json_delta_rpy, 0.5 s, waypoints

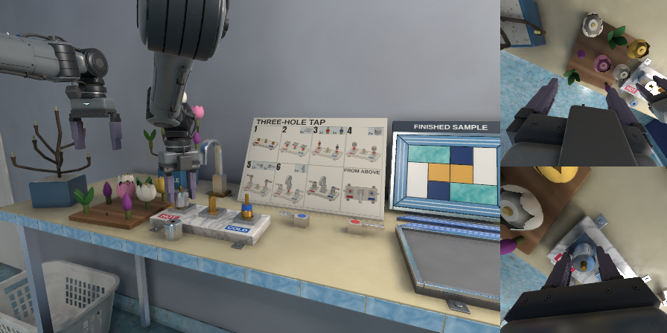R 375 -57 63, 0 0 -100, 66 -75 0, 47. L 389 172 196, 0 0 -100, 0 -100 0, 94. Base. Camera -267 -299 275, 98 9 -20, 9 -100 0

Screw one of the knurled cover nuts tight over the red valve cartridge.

{"right": {"position": {"x": 0.1, "y": -0.4, "z": 0.2}, "rotation": {"roll": 0.2, "pitch": 0.2, "yaw": 61.4}}, "left": {"position": {"x": 0.1, "y": -0.2, "z": 0.0}}}
